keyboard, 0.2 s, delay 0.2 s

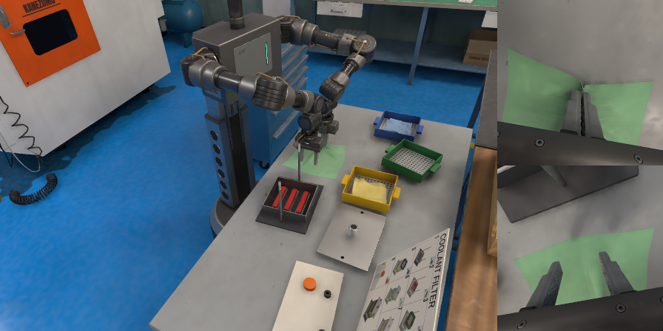R 170 978 1178, 0 100 0, -87 0 49, 52. L 266 1018 1349, 0 100 0, 87 0 -49, 2. Base. Camera 1041, -6 64 77, 100 9 0

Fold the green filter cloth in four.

R> f15 s1 L> x2
